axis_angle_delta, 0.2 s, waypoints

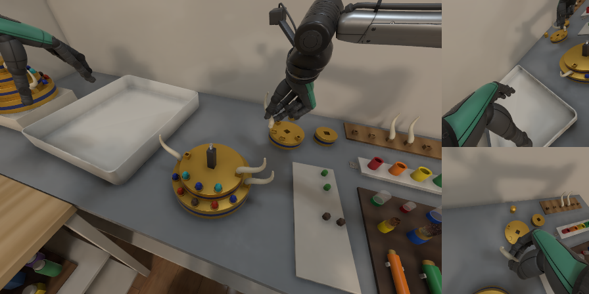R 576 -158 133, 8 44 -89, 43 -83 -37, 6, tips 15 36 124, 23 56 125, 6 58 125, -10 42 56, -22 42 51. L 563 303 223, 0 0 -100, -79 61 0, 96, tips 15 12 123, 21 -106 124, 4 -106 125, -13 -107 122, -28 -104 102. Base. Head -3 31. Camera 201 -5 406, 70 -4 -72, -5 -100 1

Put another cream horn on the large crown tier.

right position: -1.5 5.3 0.6; rotation: 0.05 -0.05 1.00 10.0; gripper: 0.0; thumb: 0.2 1.8 -0.7; index: -0.2 -0.9 -0.4; middle: 0.0 -0.9 -0.4; ring: 0.0 0.0 0.0; little: 0.1 -0.1 0.0
left position: 0.0 0.0 0.0
base: 0.0 0.0 0.0
